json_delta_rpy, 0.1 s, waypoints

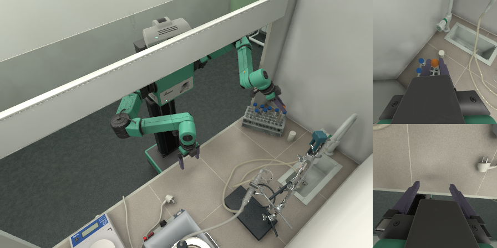R 483 -199 956, 0 0 -100, 0 -100 0, 80. L 591 319 1061, 49 43 -76, 66 -75 0, 20. Camera 952 -522 1892, -54 37 -76, 61 79 -5

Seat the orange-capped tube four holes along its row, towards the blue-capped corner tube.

{"right": {"position": {"x": 0.3, "y": 0.4, "z": -0.9}}, "left": {"position": {"x": -0.3, "y": 0.2, "z": -15.0}, "rotation": {"roll": 0.0, "pitch": -0.1, "yaw": 0.0}, "grip": 0.21}}
